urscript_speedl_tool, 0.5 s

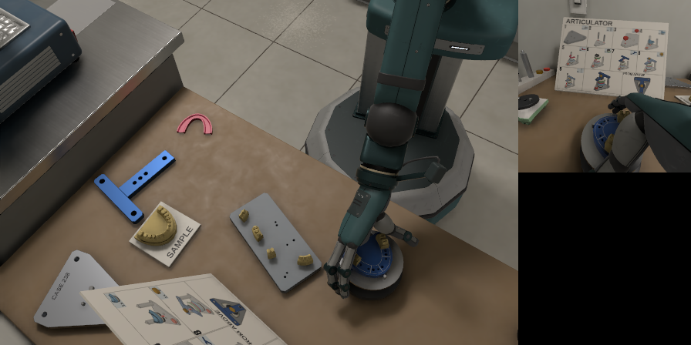R 124 756 267, 32 80 -50, -84 0 -54, 96, tips 15 -27 114, 21 117 117, 4 118 119. Camera 797, -8 85 52, 100 9 0

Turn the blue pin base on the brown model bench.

speedl(in_tool([-0.007, -0.001, -0.003, 0.08, -0.23, -0.15]), a=5)
rq_move(0)
set_thumb([0.000, 0.004, 0.003])
set_index([0.000, 0.000, 0.000])
set_middle([0.000, 0.000, 0.000])
